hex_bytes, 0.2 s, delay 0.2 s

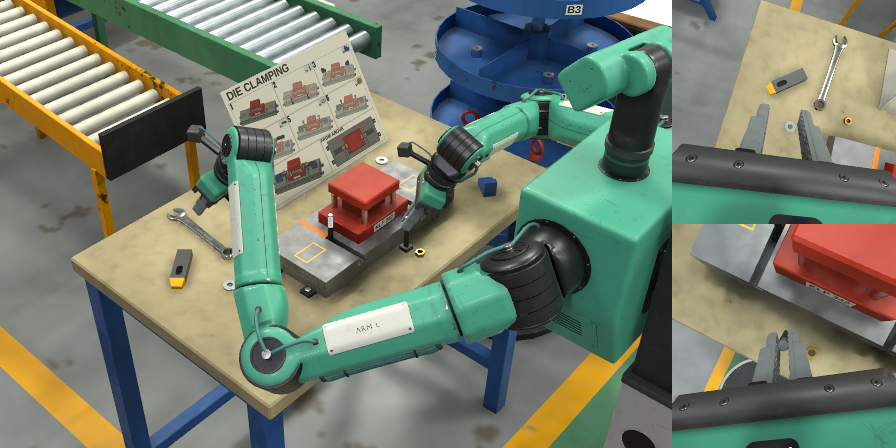R 143 1129 1453, -45 89 5, 12 1 99, 10. L -252 1000 1348, -46 82 34, 59 0 80, 32. Base. Camera 1245, 0 62 79, 100 1 0

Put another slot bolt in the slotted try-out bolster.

701A0B7C88348017A5FFF8008047FD800800800B4B800800800
